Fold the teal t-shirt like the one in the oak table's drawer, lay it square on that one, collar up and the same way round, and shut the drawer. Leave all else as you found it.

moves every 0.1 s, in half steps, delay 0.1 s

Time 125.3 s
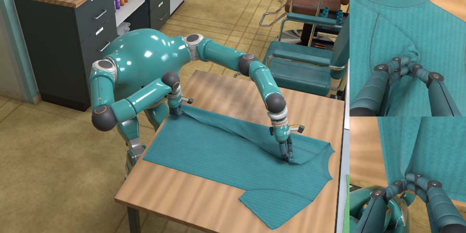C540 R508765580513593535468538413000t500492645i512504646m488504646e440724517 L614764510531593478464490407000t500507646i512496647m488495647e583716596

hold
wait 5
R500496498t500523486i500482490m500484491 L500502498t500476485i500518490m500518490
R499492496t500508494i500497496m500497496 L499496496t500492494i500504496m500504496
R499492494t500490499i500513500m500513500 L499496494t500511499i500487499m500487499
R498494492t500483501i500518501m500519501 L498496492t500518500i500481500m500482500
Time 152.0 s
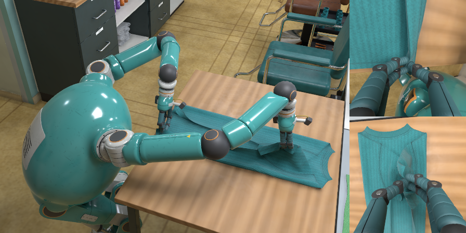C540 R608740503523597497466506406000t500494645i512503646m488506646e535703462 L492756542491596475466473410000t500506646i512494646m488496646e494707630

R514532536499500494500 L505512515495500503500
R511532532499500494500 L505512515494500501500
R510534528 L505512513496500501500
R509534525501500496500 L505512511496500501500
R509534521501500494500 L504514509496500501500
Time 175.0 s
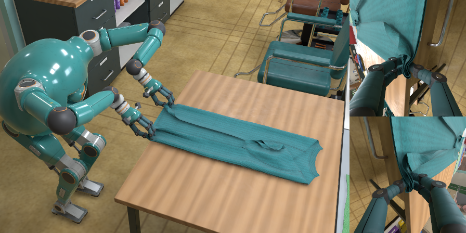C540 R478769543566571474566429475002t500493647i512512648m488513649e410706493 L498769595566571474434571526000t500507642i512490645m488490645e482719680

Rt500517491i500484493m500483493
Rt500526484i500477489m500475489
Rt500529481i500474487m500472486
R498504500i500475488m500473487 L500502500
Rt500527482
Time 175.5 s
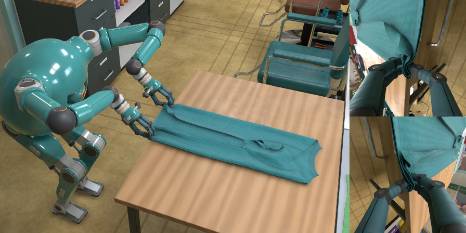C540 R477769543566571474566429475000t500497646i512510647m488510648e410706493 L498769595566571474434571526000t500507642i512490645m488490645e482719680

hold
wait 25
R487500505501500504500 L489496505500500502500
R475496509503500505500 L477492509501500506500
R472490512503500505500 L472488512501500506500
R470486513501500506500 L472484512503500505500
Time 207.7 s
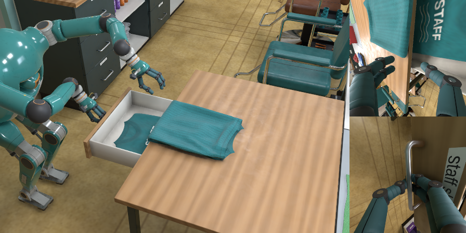C540 R417798598558579477573438471000t500498643i512504645m488503646e372733539 L484749601562575476431567527055t500537646i512464646m488465646e423712685

R441490527503498505500
R439490528504498507500
R439490528504500507500
R441490529504500507500
R442490527504498507500
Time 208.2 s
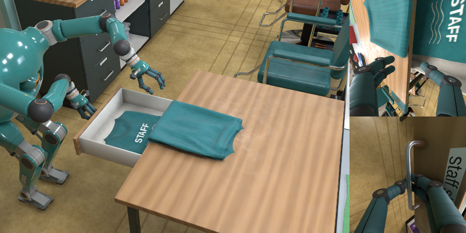C540 R406798602553582479576443470000t500498643i512504645m488503646e373734541 L484749601562575476431567527055t500537646i512464646m488465646e423712685

R442490527503498505500
R444490527503498505500
R448490526503498505500
R452488525503498505500e511484522
R456488522503498505500e512470526
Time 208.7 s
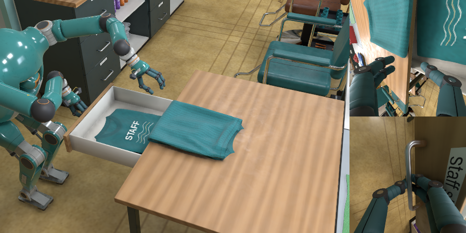C540 R394798606549585481579448468000t500498643i512504645m488503646e374736544 L484749601562575476431567527055t500537646i512464646m488465646e423712685

R469490517e510474516
Re505490513
R486488511
hold
hold
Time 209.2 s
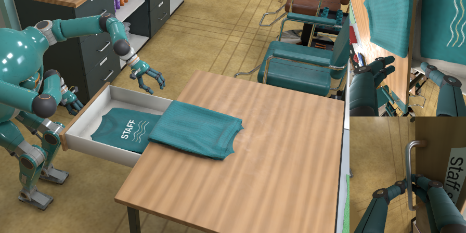C540 R390798608547586482580450468000t500498643i512504645m488503646e376733547 L484749601562575476431567527055t500537646i512464646m488465646e423712685

R482490512
R476490513500498502500
R475490516
R475490516
R475490516502498502500
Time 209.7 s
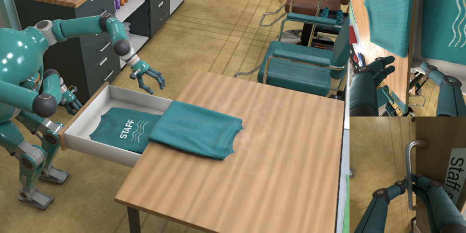C540 R388798609546587481581450468000t500498643i512504645m488503646e376733548 L484749601562575476431567527055t500537646i512464646m488465646e423712685

R475490516
R475490516e507490515
R475490516500498502500e510482516
R477490515e510478516
R477490515502498502500e507480515
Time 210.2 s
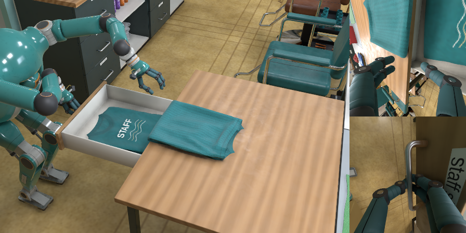C540 R385798610545587482581451468000t500498643i512504645m488503646e377732549 L484749601562575476431567527055t500537646i512464646m488465646e423712685

R475490516502498502500e507486513
R475490516
R475490516500498502500
R471490517
R498498500500500500500m500477488
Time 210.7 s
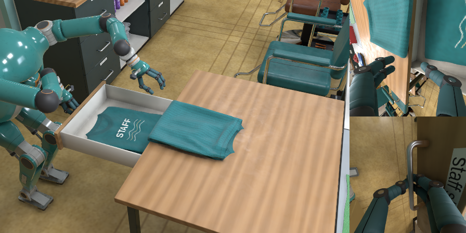C540 R384798611544588482581452467000t500501642i512507646m488506647e378730551 L484749601562575476431567527055t500537646i512464646m488465646e423712685

hold
hold
hold
hold
hold
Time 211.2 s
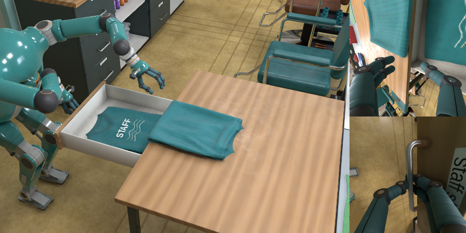C540 R384798610544588482582452467000t500500642i512504645m488504647e377730550 L483749601562574476431567527055t500537646i512464646m488465646e423712685

Rt500513492i500487493m500484492
Rt500505498i500495498m500494498
R497494503t500497501i500502500m500504500
R497494503t500486502i500512501m500512500
Rt500482502i500513500m500514499
Ri500512501m500512500
R498496500t500491501
R496492501t500496501
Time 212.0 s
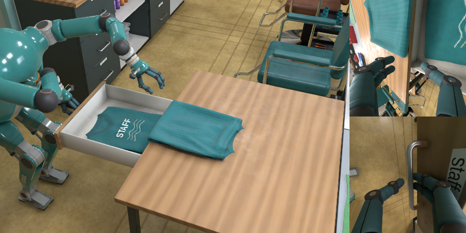C540 R384797611544588482582452467019t500482645i512518647m488518647e377730551 L483749601562574476431567527055t500537646i512464646m488465646e423712685

R492484502i500501500m500501500
R489474505
R485462507t500499500e505458511
R483452506e502440518
R482438504e498434509
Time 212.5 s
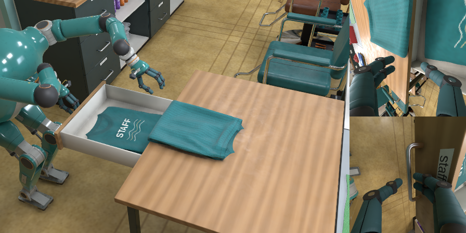C540 R380789612545588482581452467022t500480645i512519647m488519647e378721553 L483749601562574476431567527055t500537646i512464646m488465646e423712685

R486434501
R493458497500500500500
R498486498
hold
hold
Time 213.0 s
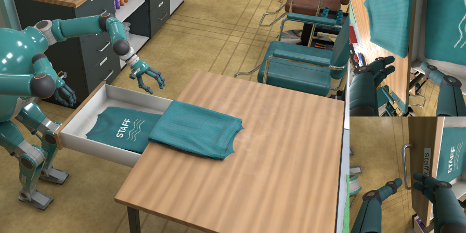C540 R378780612545588482581452468022t500480645i512519647m488519647e377713553 L483749601562574476431567527055t500537646i512464646m488465646e423712685

R503470493500500498500t500496500i500505500m500504500e488452492
R503442485t500487500i500513500m500513500e476426483
R504434481500498498500t500484500i500516500m500516500e469434472
R507440476499498496500t500488500e470454466
R514452470499498496500
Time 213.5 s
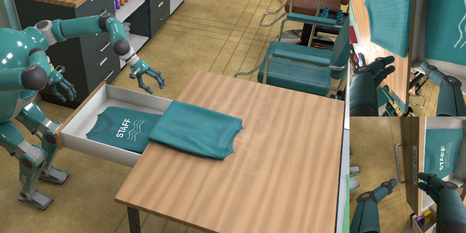C540 R379768608546587482581450468048t500467645i512532647m488532647e373702550 L483749601562574476431567527055t500537646i512464646m488465646e423712685

R522466462497500495500
R537474453496500493500
R552478446496500493500
R564482439496500493500
R574486435496500493500
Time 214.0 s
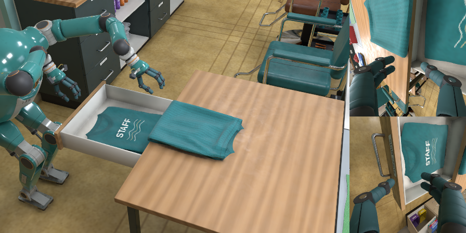C540 R389759596551584480578445470055t500463645i512536647m488536647e364698535 L483749601562574476431567527055t500537646i512464646m488465646e423712685

R578490436496500493500
R577496440496500493500
R575498442498500492500 L502506500
R576500444498500492500 L503510497
R577500448496500493500 L505514495500500498500
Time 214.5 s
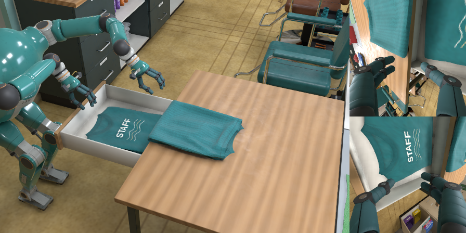C540 R412758578557580478574439471055t500463645i512536647m488536647e353704520 L484750601562574476431567527055t500537646i512464646m488465646e423712685

R577500450496500493500 L505514495
R577502448499500494500 L505516497500500498500
R575502449499500494500 L507516494
R576504453496500493500 L507518494500500498500
R576504457496500493500 L507518494
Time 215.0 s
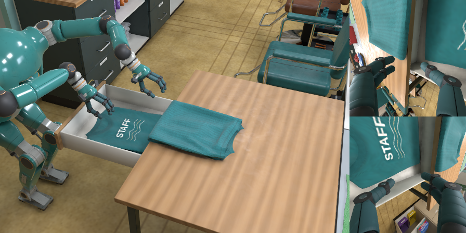C540 R434758564561576476571435473055t500463645i512536647m488536647e353709519 L485754599564573476432568527055t500537646i512464646m488465646e424715683

R575504457499500494500 L507518494498500498500
R573504457499500494500e515508511 L507518494
R570506462499500494500 L505518497500500498500
R568506465499500494500 L505516497499500496500
R566508467497500495500 L505516495
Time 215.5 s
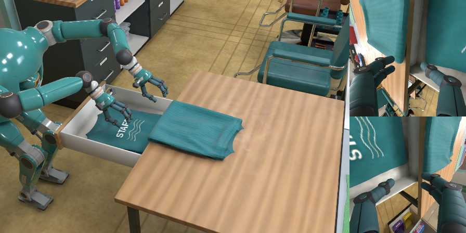C540 R452759554564573476568432473055t500463645i512536647m488536647e356712521 L487758598565572475433570526055t500537646i512464646m488465646e424717682

R563508470497500495500 L505514495
R558508475 L505512495
R553506478499500496500 L505512497500500498500
R532504487
hold
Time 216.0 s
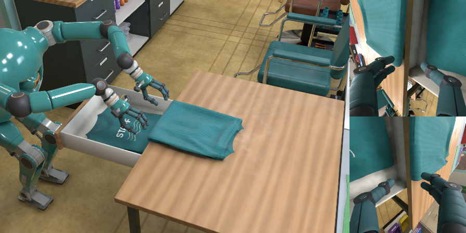C540 R469761547566571474566429474055t500463645i512536647m488536647e363716527 L489762597566571475434571526055t500537646i512464646m488465646e424720681

hold
hold
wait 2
L502500500
hold
hold
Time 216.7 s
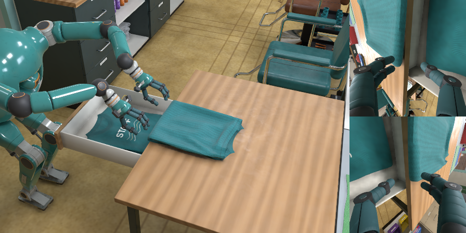C540 R468761547566570474565429474055t500463645i512536647m488536647e363717527 L489762597566571475434571526055t500537646i512464646m488465646e424720681

L500500498
hold
hold
R508502498 L510500498
R514504497 L519502494500502500500
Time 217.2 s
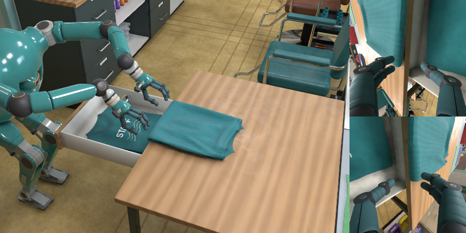C540 R469761546566570474565429474055t500463645i512536647m488536647e363717527 L489762597566571475434571526055t500537646i512464646m488465646e424720681

R516506497500502500500 L523504493
R518508496 L523506493500502500500
R516510497500502500500 L523506493500502500500
R513512495 L521508491500502500500
R511512495500502500500 L517510492500502500500
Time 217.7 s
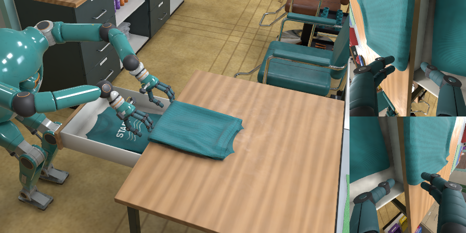C540 R473763545566570473565429473055t500463645i512536647m488536647e366718530 L495763595565571473435571527055t500537646i512464646m488465646e424721677

R510514498 L513512495
R508516498 L510516498
R505518497 L508520498
R503518497 L505522497
R504516499 L503520497
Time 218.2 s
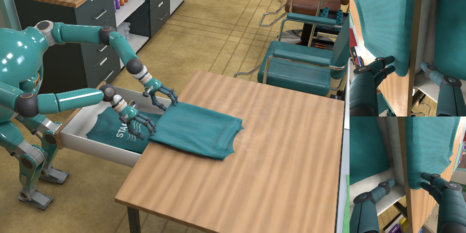C540 R475768545566570473565429473055t500463645i512536647m488536647e368721532 L499768593565571473435571527055t500537646i512464646m488465646e423724673

R502510500 L502512500
hold
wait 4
R500502500 L500502500
R500504500 L500504500
R500506500 L500506500
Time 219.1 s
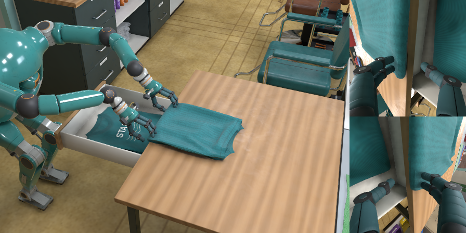C540 R476770544566570473565429473055t500463645i512536647m488536647e368722532 L499770593565571473435571527055t500537646i512464646m488465646e423725673

hold
R500504500 L500504500
R500506500 L500504500
R500506500 L500506500
R500504500
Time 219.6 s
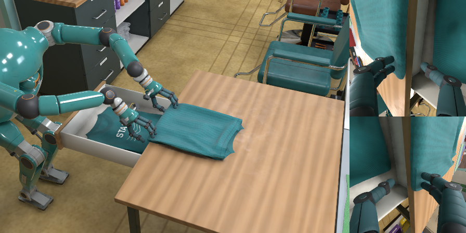C540 R476771545566570473565429473056t500463645i512536647m488536647e368723532 L499771593565571473435571527055t500537646i512464646m488465646e423726673

R500504500 L500504500
R500506500 L500504500
Rm500499500
R500504500i500499500 L502504500
R500506500
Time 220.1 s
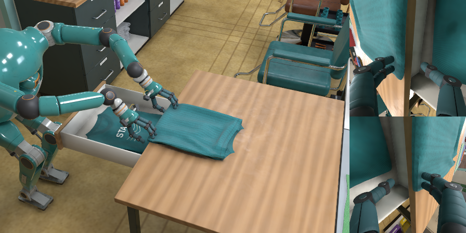C540 R476772545566570473565429473056t500463645i512536647m488537647e368723532 L499771593565571473435571527056t500537646i512464646m488464646e423726673

Rm500498500
L500502500i500501501m500500501
R500504500500500502500
Ri500498500m500497500
Li500501500m500501500
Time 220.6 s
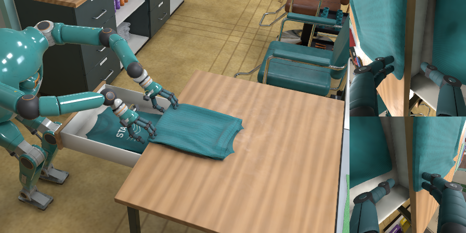C540 R475772545566570473565429473057t500463645i512537647m488537647e368723533 L499772593565571473435571527056t500537646i512464647m488463647e423726673

hold
Ri500497500m500496500
Lm500501500
hold
Rm500496500 Lm500502500
Ri500497500 Li500501499m500502499
Rm500495500
hold
Rm500495499 Li500501500
hold
Ri500497499
hold
Lm500502500
R500504500
R502504500t500508500i500492500m500491500 Lt500492500i500508500m500508500
R502502500t500512500i500488500m500488500 L500500500t500488500i500512500m500512500
R504500499t500512500m500492500 L500498500t500488500i500512500m500512500
R504502499t500505500i500488500m500502500 L500500500t500494500i500512500m500512500
R504504499t500505500i500495500 L500502500t500495500i500506500m500506500
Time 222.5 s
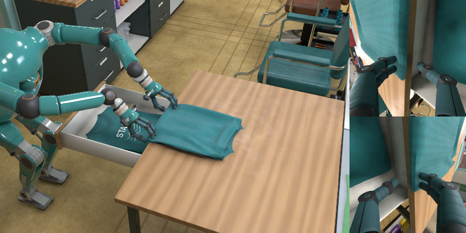C540 R476771544566570473565429473038t500475646i512529647m488531647e368723533 L499771593566570473435571527037t500525646i512471647m488471647e423726673

R504502499t500503499i500497499m500496499 L500502500i500503500m500501500
R504502499t500511496i500492497m500488498 L500502500t500493498i500507498m500506498
R504500499t500501500i500499500m500494500 L500502500t500499500i500505499m500505499
R504500499t500499501i500499500 L498500500i500507499m500506499
R504500499t500508498i500491498m500492498 Lm500505500
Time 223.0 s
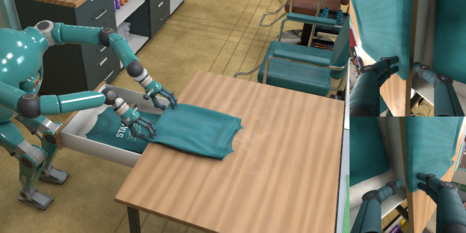C540 R477771544566570473565429473028t500482643i512526646m488528646e369723534 L499770593566570473435571527029t500519645i512474647m488473647e423725673

R506498499t500498501i500498500m500498500 Lm500505500
R506498499t500497501i500496501m500496500 L500502500t500492497i500507498m500506498
R504500499m500497501 Lt500501500i500504500m500505500
Rm500496501 L500502500i500504499m500505499
Rt500502500i500499500m500499500 Li500504499m500505500
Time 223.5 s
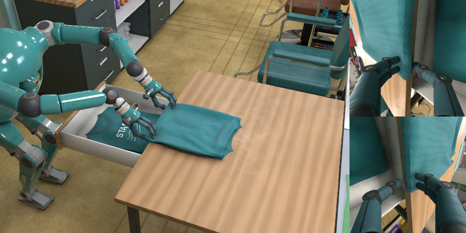C540 R478770544565571473565429473027t500479645i512522646m488524646e369723535 L499770593566570473435571527024t500517644i512477647m488476647e423725673

Rt500510497i500493498m500494498 Li500505499
Rt500499500i500499500m500496500 Li500505499m500505499
Li500505499m500506499
Rt500494502 Li500505499
Rt500497501m500496500 Li500505499
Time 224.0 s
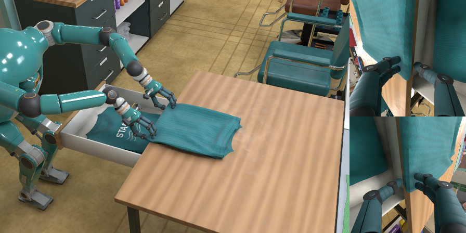C540 R478770544566570473565429473024t500481645i512521646m488522647e369723535 L499769593566570473435571527027t500522646i512478647m488478647e423725673

Rt500499500i500499500 Li500505499m500506499
Rm500496499 Li500505499m500506498
Rm500496499 Li500505499
R500504500498500498500 L500506500500502498500i500505499
R500506500496500493500m500496499 L500508502496500493500
R500508500495500487500 L498510502494500489500
R498510500492500483500 L497510503493500485500
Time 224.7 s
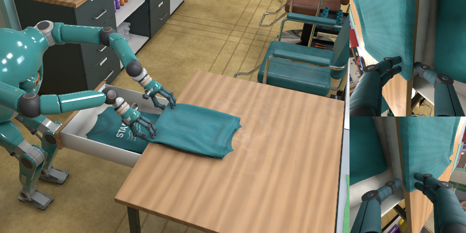C540 R478770544568567471562426474026t500478645i512521646m488521647e368723533 L499769593568567471438574526025t500522646i512480647m488480646e424726676

R497510503492500483500m500495498 L497510503494500481500
R497510503492500481500 L498512500491500479500
R497510503492500481500 L498512500492500481500
R498510502494500483500i500498500 L498510502492500483500m500504499
R498510500495498487500 L498510502495500487500
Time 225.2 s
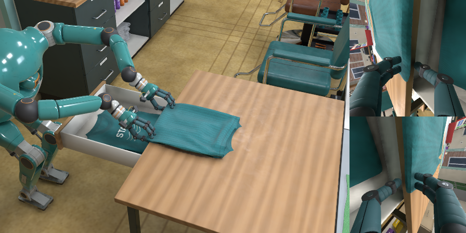C540 R478771544578553467549415480026t500478645i512521647m488521647e366726530 L498770593578553467451585521025t500522646i512480647m488480646e424729680

R498506500496498493500 L498508500496500493500
Li500504498
Rm500495499
hold
Ri500497500
Rt500505500i500493499m500493499 Lt500495500i500506500m500502500
R500502500m500494499 L500504500i500504500m500501500
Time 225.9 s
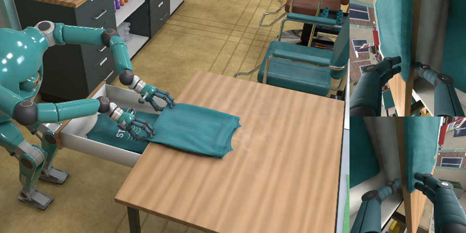C540 R477771544582547466543412483026t500478645i512521647m488521647e365728529 L498771593581547466457588518025t500522646i512480646m488480647e425731682

R500500500i500493499m500499500 L500502500t500495500i500505500m500501500
R500500502t500505500 L502500500t500495500i500506500m500501500
R502500502i500494500 L502498500t500495500
R502498500t500504500i500494499 L502498500t500495500i500507499
R502498500t500505500i500493499 L502498502t500495500i500508499
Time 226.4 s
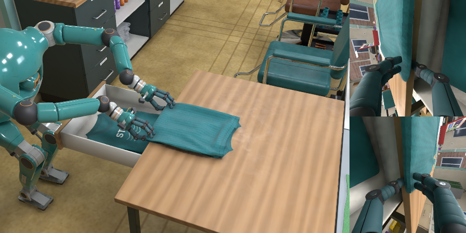C540 R477770544582547466543412482017t500485645i512518647m488520647e365727529 L498770593581547466457588518017t500514646i512482648m488479647e425731682

R500496500i500493499 L502496500t500495500i500508499
Rt500505500i500493499 L500496500t500494500i500503499
R502498500t500505500i500497499 Lt500493499
Rt500506500 Lt500493499
Rt500506499 L504498499t500492499
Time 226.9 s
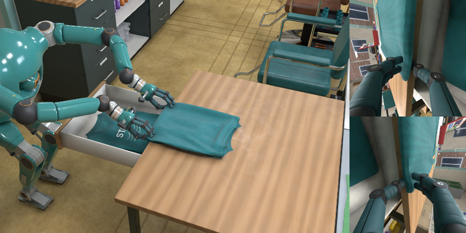C540 R478769544581547466544412482011t500490646i512516648m488520647e365727529 L498769594581547466456588518012t500510647i512483648m488479647e425730682

Rt500507499 Lt500495498i500505498m500502499
Rt500504498i500494498m500497499 Lt500485492i500514495m500511497
R500502500t500513493i500485494m500489496 Lt500475485i500522491m500519493
Rt500522487i500477491m500481493 Lt500471481i500526488m500522491
Rt500526483i500474488m500477491 Lt500473483i500525489
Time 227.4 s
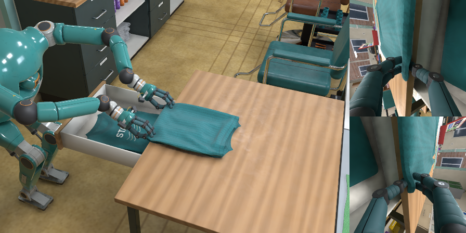C540 R478769544582547466543412482006t500495645i512517648m488520647e365727529 L498769594581548466456588518006t500506645i512484647m488483646e425730682

Rt500525484
hold
hold
R492492502501500504500 L498490502502500502500
R487482505503498505500 L493478504503498503500
R485474505503498505500 L486474503503496505500
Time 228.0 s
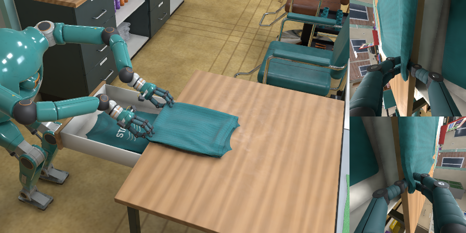C540 R477768544581548467545412482004t500496644i512516648m488518646e365726528 L497767594581548466455587519004t500505645i512484647m488483646e425729682

R486470503504498507500m500480492 L486470503503498505500
R491466504504498509500 L491466504504500507500
R493462504502500510500 L493464506504500509500
R490462502502500510500 L491460504504500509500
R490460502504500509500 L490460502502500510500
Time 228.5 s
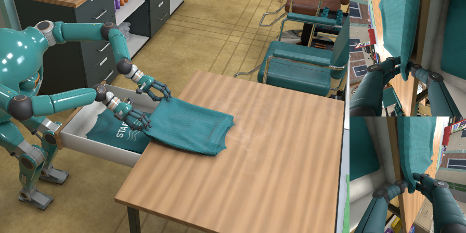C540 R473758545577556469552417480003t500496644i512516648m488518646e363718527 L494758595577556469449583521004t500505645i512484647m488483646e424721683

R492458502504500509500 L492458502504498509500
R495454503504500509500 L495456503505498511500
R497454503504500509500 L494454501505500511500
R494454501504500509500 L494456501504500509500
R494454501502500508500 L494456501504500507500
